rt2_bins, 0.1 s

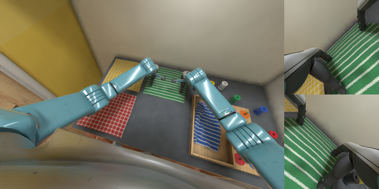R 610 -104 794, 2 0 -100, 100 -3 2, 96, tips 15 -10 123, 21 102 125, 4 105 125. L 614 82 794, 2 0 -100, -100 3 -2, 96, tips 15 11 124, 21 -102 125, 4 -104 125. Base. Camera 128 19 1366, 51 15 -85, 27 -96 0

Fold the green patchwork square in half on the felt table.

0 128 128 128 128 128 128 30 128 133 129 128 125 128 128 126 128 128 128 128 128 128 128 2 128 128 128 128 128 128 128 128 128 128 128 128
